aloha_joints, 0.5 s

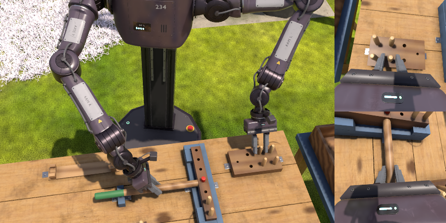R joints 76 9 -97 52 -46 17 -153, 612 76 42, 8 58 -81, 94 24 26, 23. L joints 6 103 -51 122 -10 -29 -67, 419 442 51, 58 15 -80, 25 -97 0, 30. Torso joints 771. Camera 1174 151 1250, -60 -5 -80, -10 99 1
[0.097, 1.796, -0.884, 2.129, -0.179, -0.509, -1.162, 0.27, 1.331, 0.160, -1.696, 0.910, -0.799, 0.302, -2.662, 0.21, 0.771]

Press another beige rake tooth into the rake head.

[0.093, 1.767, -0.878, 2.110, -0.186, -0.520, -1.168, 0.00, 1.331, 0.158, -1.695, 0.911, -0.798, 0.300, -2.659, 0.00, 0.771]
